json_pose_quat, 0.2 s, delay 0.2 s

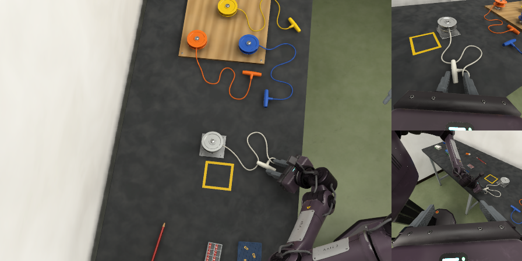R 321 -56 317, -12 77 -63, 99 17 2, 110. L 493 238 21, 74 21 -64, 27 -96 0, 31. Camera 53 776 1854, 35 -21 -91, -61 -79 -5
{"right": {"position": [0.321, -0.056, 0.317], "rotation": [0.323, -0.579, -0.692, -0.287], "gripper": 0.110}, "left": {"position": [0.493, 0.238, 0.021], "rotation": [0.059, -0.898, -0.122, -0.418], "gripper": 0.031}}

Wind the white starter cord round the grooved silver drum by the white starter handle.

{"left": {"rotation": [0.060, -0.898, -0.125, -0.417], "gripper": 0.000}}
